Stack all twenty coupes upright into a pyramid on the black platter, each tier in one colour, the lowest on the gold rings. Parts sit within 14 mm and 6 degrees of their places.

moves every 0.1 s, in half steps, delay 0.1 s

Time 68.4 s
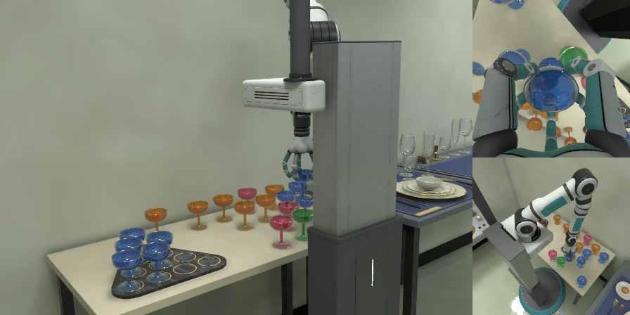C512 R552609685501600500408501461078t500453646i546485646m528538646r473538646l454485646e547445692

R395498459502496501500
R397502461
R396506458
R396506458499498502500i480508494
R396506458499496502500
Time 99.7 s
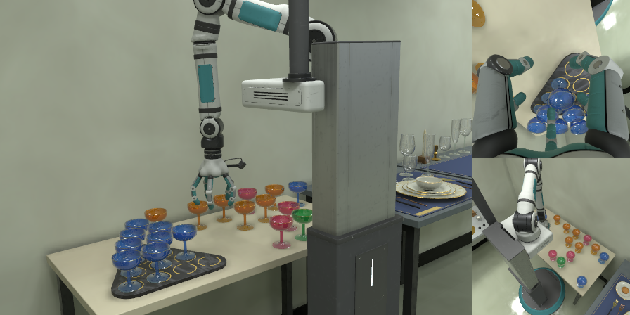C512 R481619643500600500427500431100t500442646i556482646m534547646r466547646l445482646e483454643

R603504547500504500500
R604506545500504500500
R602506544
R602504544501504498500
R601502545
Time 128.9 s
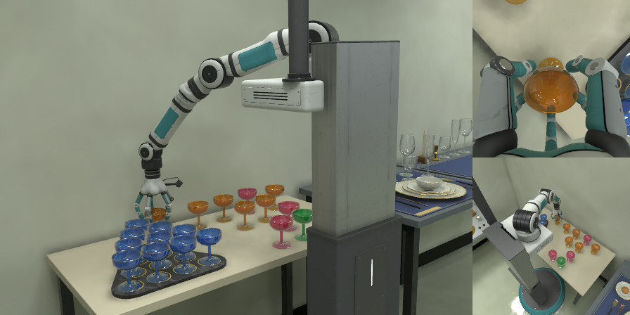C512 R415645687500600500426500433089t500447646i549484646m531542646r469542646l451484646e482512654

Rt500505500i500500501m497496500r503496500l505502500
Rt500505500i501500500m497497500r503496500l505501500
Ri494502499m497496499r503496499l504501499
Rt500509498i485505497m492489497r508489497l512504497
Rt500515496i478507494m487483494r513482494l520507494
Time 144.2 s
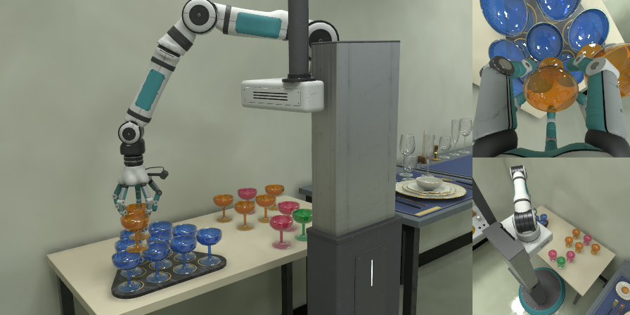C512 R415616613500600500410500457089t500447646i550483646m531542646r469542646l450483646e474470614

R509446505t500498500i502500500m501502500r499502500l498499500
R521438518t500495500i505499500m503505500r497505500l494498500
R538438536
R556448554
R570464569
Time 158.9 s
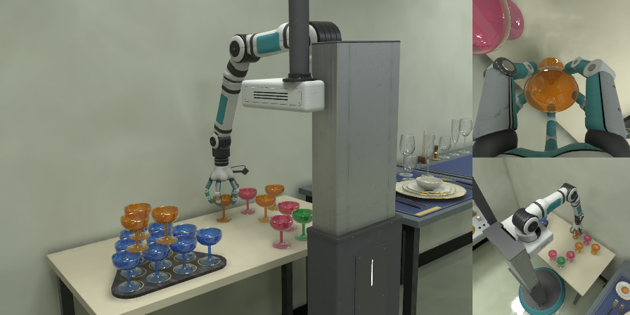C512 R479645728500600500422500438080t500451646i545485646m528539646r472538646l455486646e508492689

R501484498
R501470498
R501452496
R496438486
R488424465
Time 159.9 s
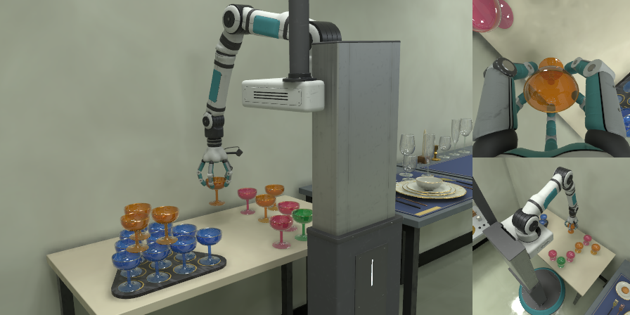C512 R473621712500600501421500439080t500451646i545486646m528538646r472538646l455485646e502465680

R459462401497506500500
R459462401
R460464399500504500500
R460464399500506500500
R459466398499506502500i479505494r514484494
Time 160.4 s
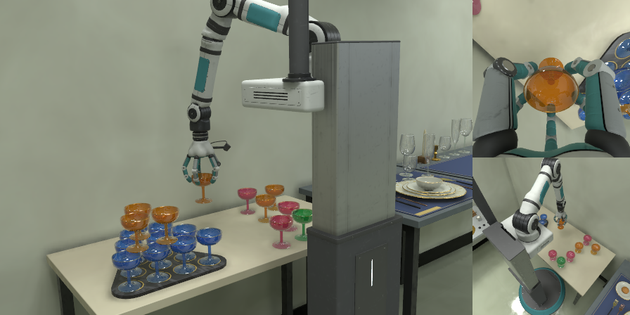C512 R460610683500600501418501443080t500451646i545486646m528538646r472538646l455485646e492452659

R459468398499506502500
R459470398499506502500
R457472400498506499500
R459476398498504499500
R457482397499504502500
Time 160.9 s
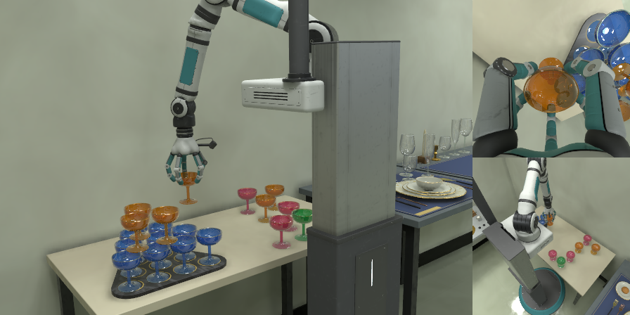C512 R450603658500600500415500447079t500451646i545485646m528538646r473538646l455486646e488446644

R459496398499504502500
R462512403499504502500
R469526420499504502500
R476532439
R486526461500502500500
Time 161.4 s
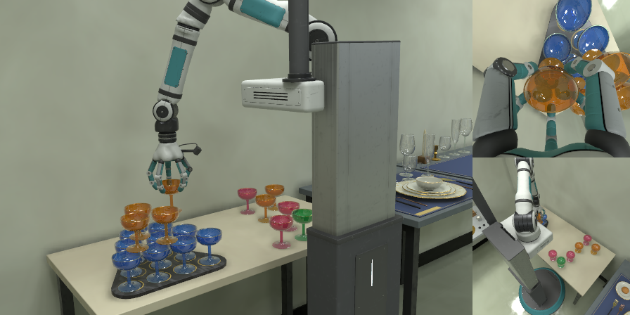C512 R438605631500600500413500450079t500451646i545485646m528538646r473538646l455486646e481451625

R494518479
R499508492
R501500498499500502500
R503496500
Ri480507494m486483494l521505494
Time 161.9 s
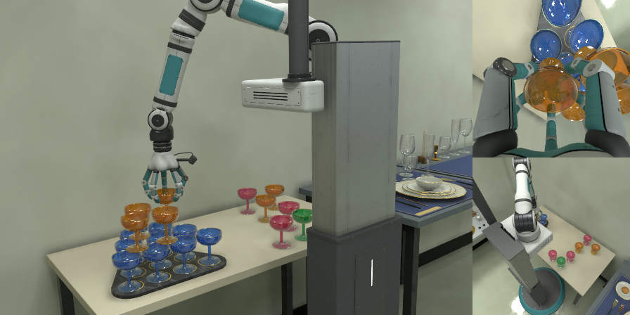C512 R436609627500600500413500451079t500451646i545485646m528538646r473538646l455486646e479453623

hold
hold
R502514501
R500530500
R503532500
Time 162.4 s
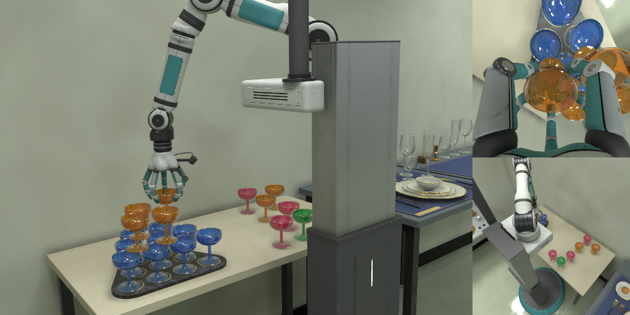C512 R436610627500600500413500451080t500451646i545486646m528538646r472538646l455485646e479454624

R503524500
R503514500500500500500
R503508500t500511497i484504496m490487496r510488496l516504496
R503502500t500504499i495502499m496495499r504496499l505501499
Rt500499500i501500500m500501500r500501500l499500500
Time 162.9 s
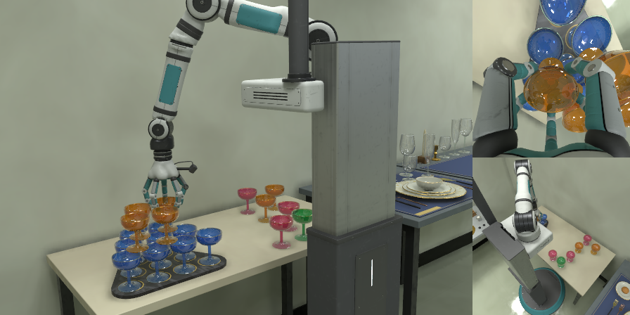C512 R436617627500600500413500451080t500451646i545485646m528538646r472538646l455485646e477460624

hold
Rt500499500m500501500r500501500
Ri501500500l500499500
Rt500497500i503499500m502502500r499502500l498499500
Rt500497500i503499500m502502500r498502500l497499500
Rt500498500r498502500
Rm501502500r498502500l497499500
R503496500
R503486500i501499500
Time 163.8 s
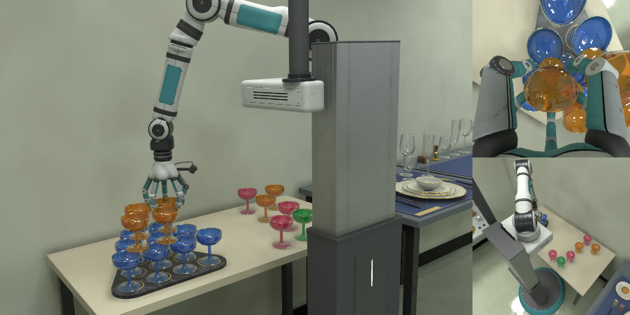C512 R436617627500600500413500451089t500447646i550484646m531542646r469542646l450484646e477460624

R503474500
R506458502
R512446508t500498500i502499500m501502500r499502500l498500500
R526438525t500495500i505498500m503504500r497505500l495498500
R543438545m503504500
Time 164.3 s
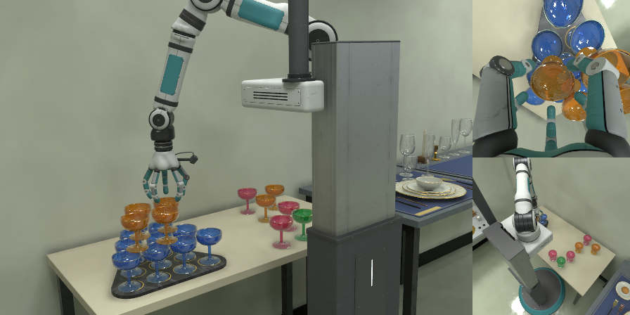C512 R437607628500600500413500451092t500446646i551483646m531544646r468544646l449483646e480453624

R560452562r498503500
R570470574
R577492580l499500500
R577508580
R577520580
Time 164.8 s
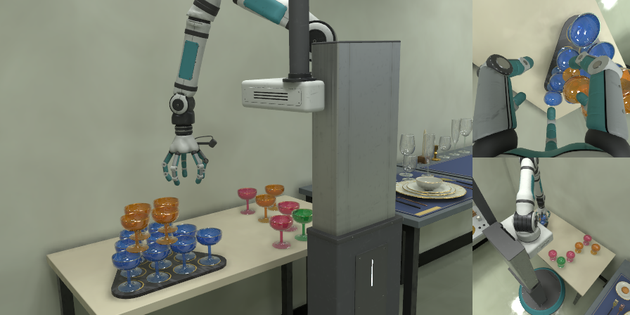C512 R456600649500600500413499451100t500442646i555482646m534547646r466547646l445482646e489441639

R578524578
R578526578
R575528578
R575530578
R575530578
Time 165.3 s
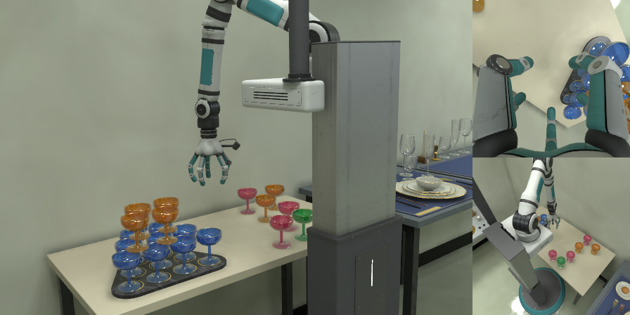C512 R473607668500600500413500451100t500442646i555482646m534547646r466547646l445482646e494444654

R575530578
R575530578
R575532576
R574532577
R575532578
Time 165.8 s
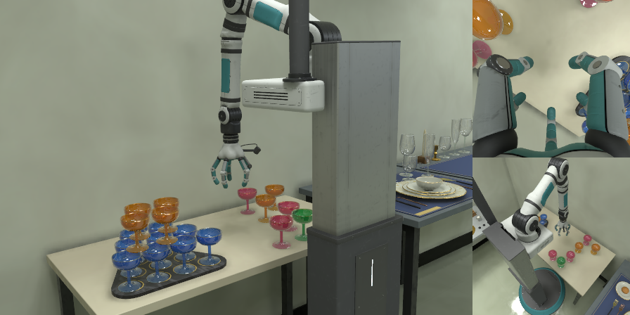C512 R494616691500600500413500451100t500442646i555482646m534547646r466547646l445482646e507453678

R575532578
R574534577
R572538576
R570542572
R567544569
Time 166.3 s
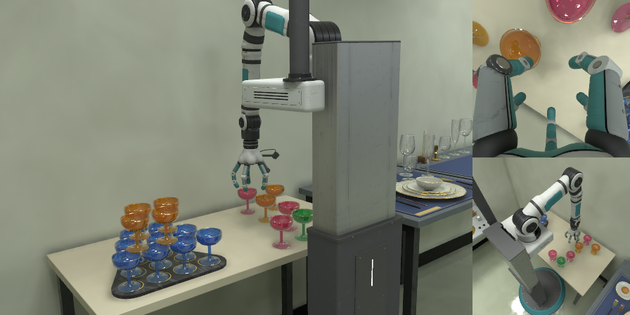C512 R513627712500600499413500451100t500442646i555482646m534547646r466547646l445482646e523464693

R556542557
R546536545
R530524529
R517514517
R508506507
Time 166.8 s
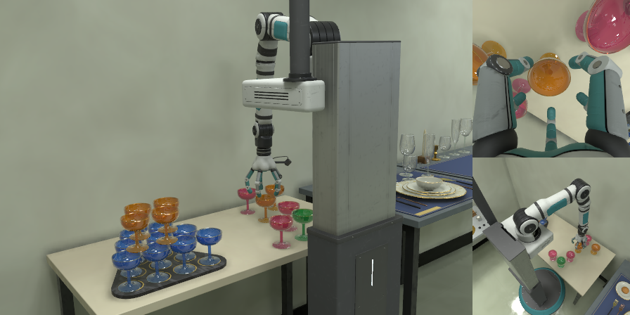C512 R523635723500600500413500451100t500442646i555482646m534547646r466547646l445482646e531473699

hold
hold
hold
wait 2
R500498497
hold
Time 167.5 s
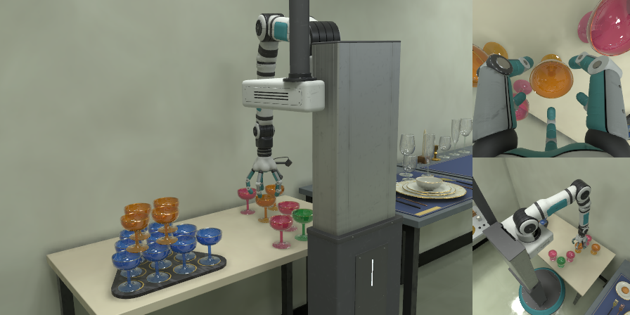C512 R523635723500600500413500451100t500442646i555482646m534547646r466547646l445482646e532474699

hold
hold
R500520500t500503500i497501500m498497500r502497500l503501500
R498542499t500506500i492503500m495493500r505493500l509503500
R500546497t500503500i497501500m498498500r502498500l503501500
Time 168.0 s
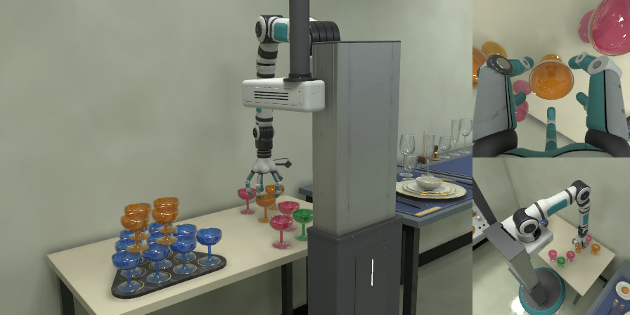C512 R523638723500600500413500451098t500443646i554482646m533546646r467546646l446482646e531475700

R501532498t500504500i494502500m497495500r503495500l506502500
R503516500t500499500i502500500m501501500r499501500l498500500
hold
R501500498t500499500
Rt500502500i498501500m499498500r501498500l502500500
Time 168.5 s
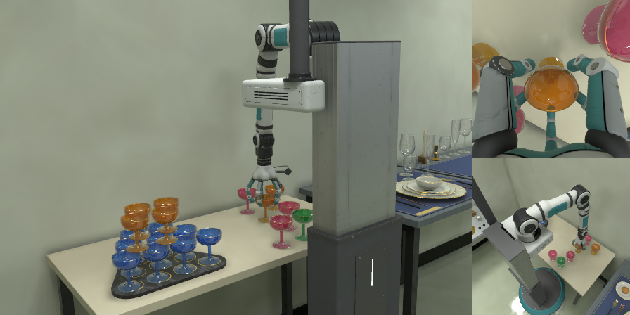C512 R523645723500600500413500451092t500446646i551484646m531543646r469543647l449484646e531483701

Rt500505500i495501500m497496500r503496500l505501500
hold
Rt500505500i495501500m497496500r503496500l505502500
Rt500501500i499500500m500499500r501499500l501500500
Rt500506499i492503498m495493498r505493498l508503498
Rt500512497i483505496m490486496r510486496l516505496
Rt500516496i478507494m486481494r514481494l521507494
R501496498
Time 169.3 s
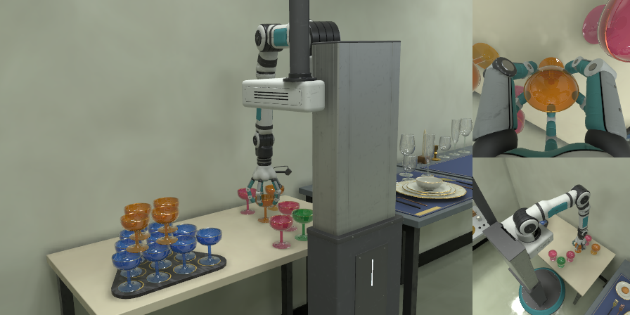C512 R523645723500600500413500451080t500451646i546485646m528538646r472538646l455485646e531483701

R501486498m487483494r513483494
R501472498
R498458496
R491446492
R475434481
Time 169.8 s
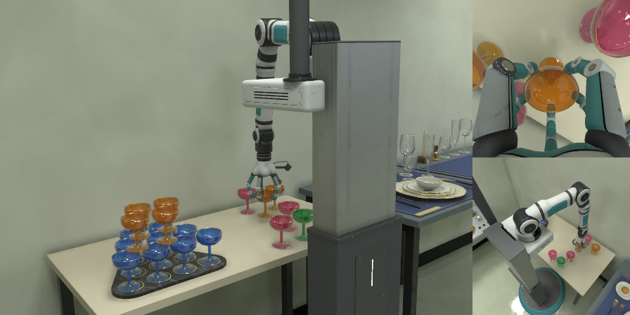C512 R522637722500600500413500451079t500451646i546485646m528538646r472538646l456485646e531475699

R457428468
R440430456498502499500
R430436447
R424446442500502500500
R419456438499504502500
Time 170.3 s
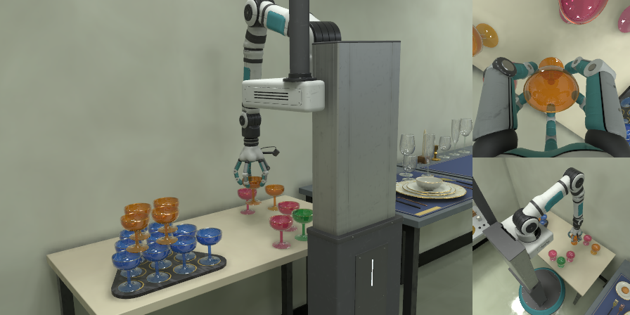C512 R508621712501600500412501452079t500451646i546485646m528538646r472538646l456485646e522461692

R415466437499504502500
R415472437500504500500
R415472437500504500500
R413470438499504502500i479506495r514484495
R415472437499506502500
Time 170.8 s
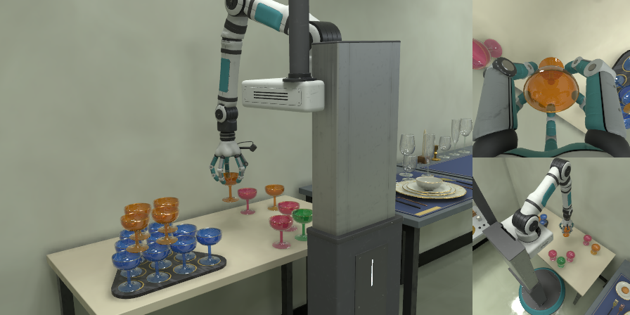C512 R483612694501600500410501456079t500451646i546485646m528538646r472538646l456485646e503452673

R415472437499506502500
R415472437499504502500
R415472437499504502500
R415474437500506500500
R413474438500506500500
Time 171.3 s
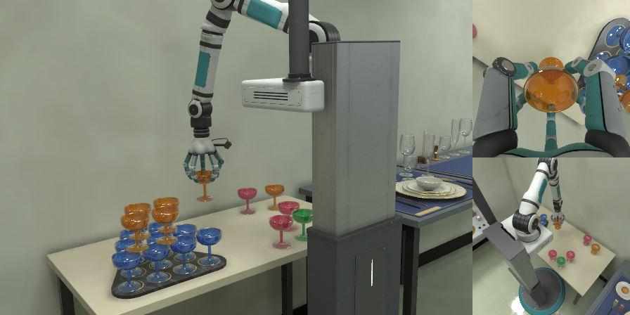C512 R459606677501600500408501460079t500451646i546485646m528538646r472538646l456485646e493448657

R415476437499506502500
R415476437499506502500
R416478435
R416480432499504502500
R418484429499504502500
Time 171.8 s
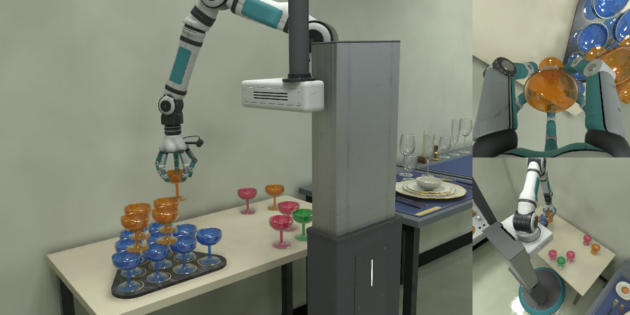C512 R438601661501600500407501464079t500451646i546485646m528538646r472538646l456485646e486449645

R420492428499504502500
R425508427500504500500
R434522430502504501500
R449532440i479505494r514485494l519506495
R463534454499502502500
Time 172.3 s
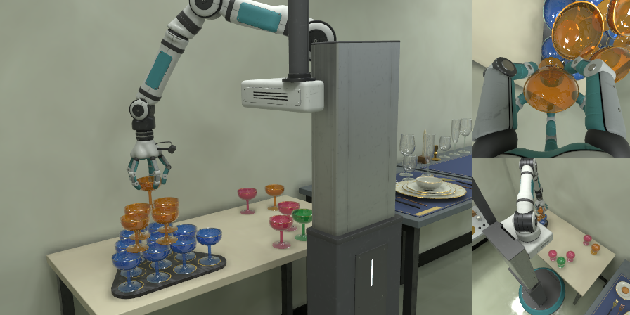C512 R418603642501600500405501468079t500451646i546485646m528538646r472538646l456485646e479457632

R480528472
R490518484
hold
R501498498
hold
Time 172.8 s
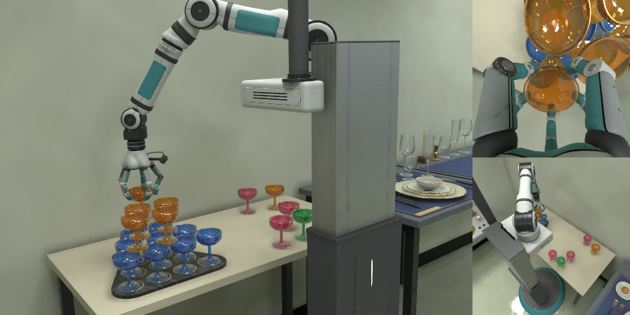C512 R413609636501600500405501469079t500451646i546485646m528538646r473538646l456485646e475465628

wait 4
R504496501
hold
hold
hold
R504514498
R505530497
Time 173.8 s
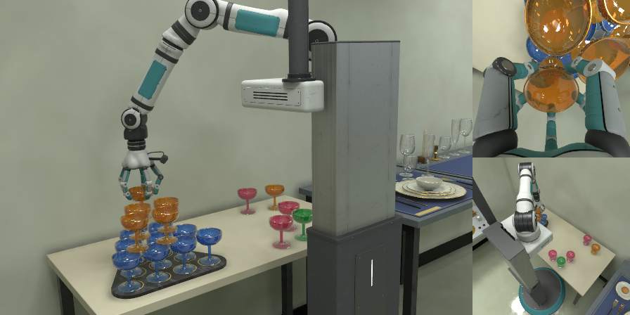C512 R413609637501600500405500469079t500451646i546485646m528538646r473538646l456485646e475465629

R505534497
R501524498500502503500
R503514500
R503506500t500511497i484504496m490488496r510488496l514504496
Rt500504499i494501499m497496499r504496499l505501499
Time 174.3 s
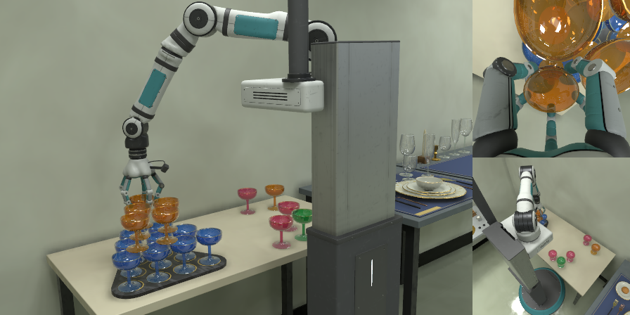C512 R414616636500600500405500469079t500451646i546485646m528538646r472538646l456485646e474471629

Rt500499500i501500500m500501500r500501500l499500500
hold
Rt500499500m500501500r500501500
Ri500499500l499500500
Rt500497500i502499500m501502500r499502500l497499500
Ri503499500m502502500r498502500
Ri502499500
Rt500500501m501502500r498502500l498499500
R503496500
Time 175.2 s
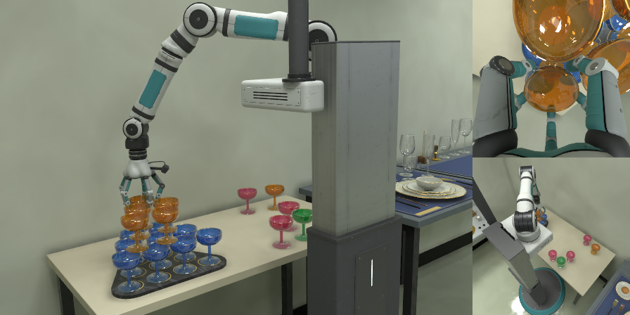C512 R414617636500600500405500469089t500447646i550483646m531542646r470542646l451484646e474471629

R503486500
R503474500
R504460501
R509450505t500499499i502500500m501502500r499501500l498500500
R524444521t500495499i505499500m503504500r497504500l495499500
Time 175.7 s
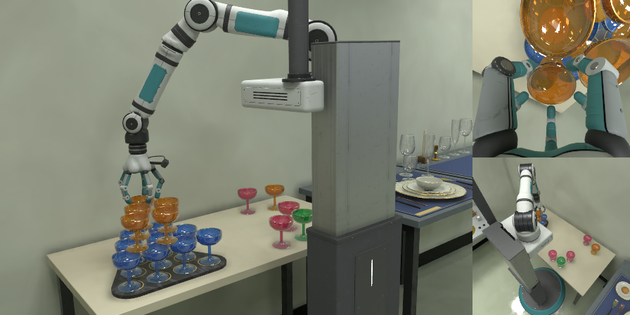C512 R414611636500600500405499469089t500447647i550483646m531542646r469543646l450484646e475467629

R541440538t500494500i506499501m503505501r497505501l494498501
R558444555i504499500r498504500
R570452566m501502500r499502500
R576472574
R579488577
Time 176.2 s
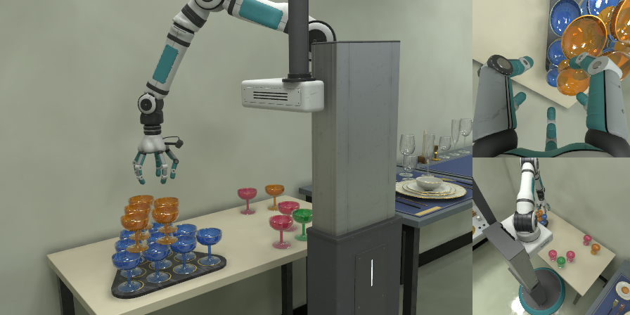C512 R427597650499600500405499469101t500441647i555482646m534547647r466547647l445482647e482451635

R581506578
R579516577
R579522577501500498500
R578522575
R580522575
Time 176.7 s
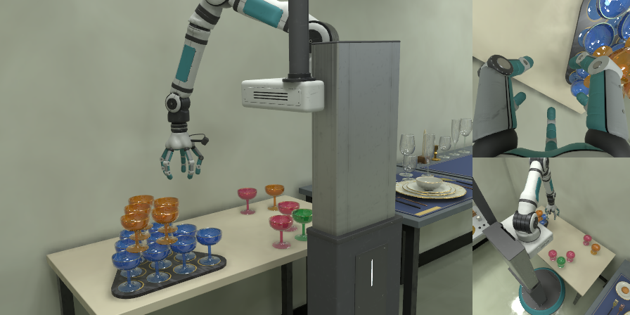C512 R447601671500600500405500469101t500441647i555482646m534547646r466547647l445482647e489447649

R580520575
R580520575
R579520577
R579522577
R578522575
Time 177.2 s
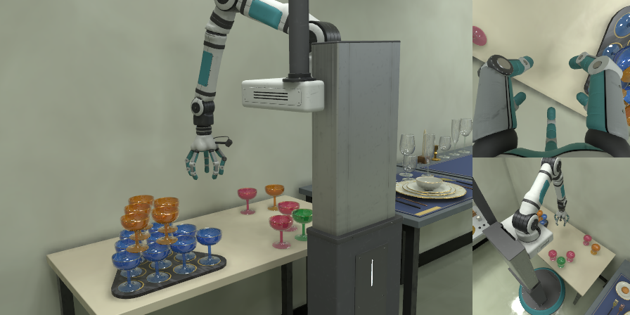C512 R470607693500600499405500469101t500441647i555482646m534547646r466547647l444482647e500450668

R578522575
R578522575
R579524577
R579524577
R578524575
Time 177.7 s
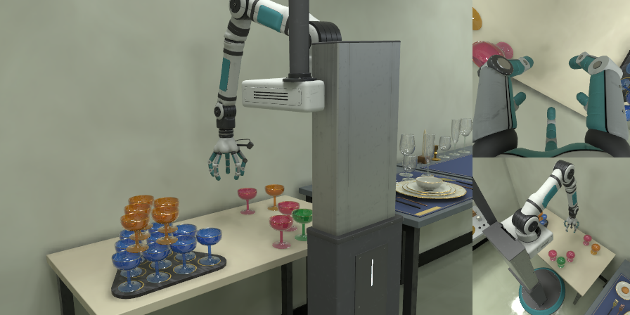C512 R488613712500600499405500469101t500441647i555482646m534547646r466547647l444482647e509455681

R578522575
R578522575
R579522577
R579524574
R578524575
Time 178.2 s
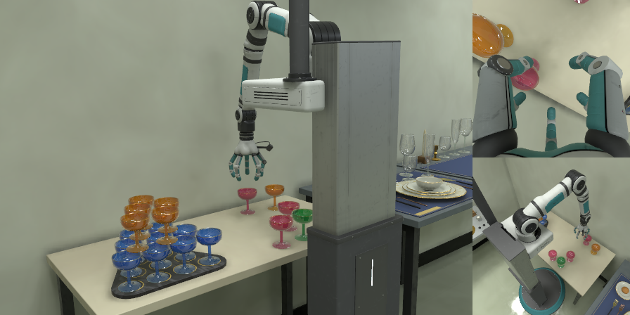C512 R508620732500600499405499469101t500441647i555482646m534547646r466547647l444482647e524463693

R576528574
R575532573
R573536571
R569538567
R558536555
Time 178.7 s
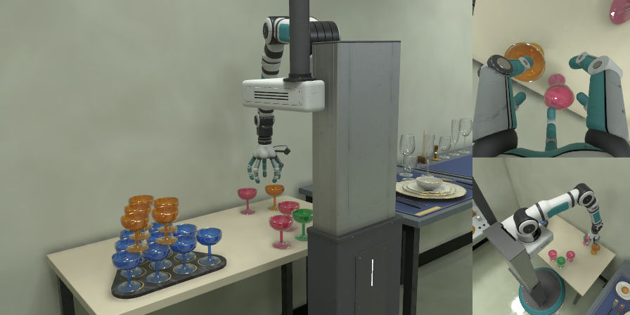C512 R527629752500600499405499469101t500441647i555482646m534547646r466547647l444482647e538476702

R547530543
R532520528
R518512516
R508504507
hold
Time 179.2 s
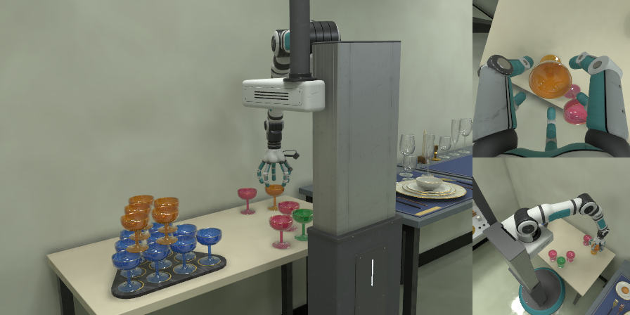C512 R537636762500600500405500469101t500441647i555482646m534547646r466547647l444482647e546488705

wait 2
R500498497
R498498496
hold
R498498496
hold
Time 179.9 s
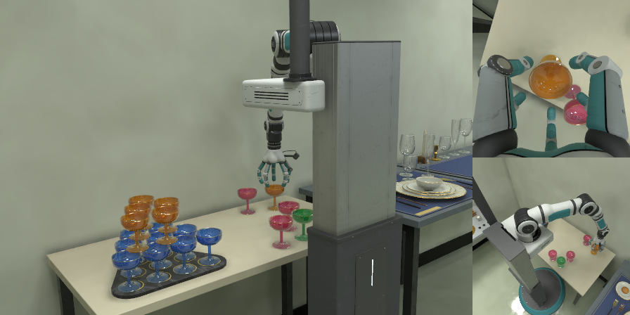C512 R536636761500600500405500469101t500441647i555482646m534547646r466547647l444482647e546488705

hold
hold
R499520502t500501500i498500500m499498500r501499500l501501500
R496540505t500505500i493502500m496494500r504494500l507502500
R497544503t500501500i499500500m499499500r501499500l501500500
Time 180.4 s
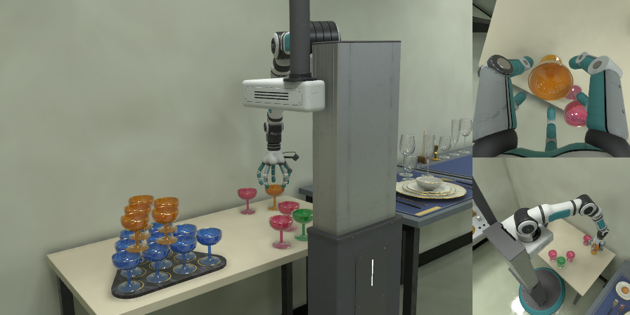C512 R536639762500600500405500469100t500442647i555482646m534547646r466547647l445482647e546490705

R499532502t500501500i499500500m500499500r500499500l501500500
R501516498t500501500m501500500r500499500l500500499
Rm500499500r500499500l501501500
Ri499500500
Rt500502500i498501500m499499500r501499500l501501500
Rt500505500i495502500m497496500r503496500l505501500
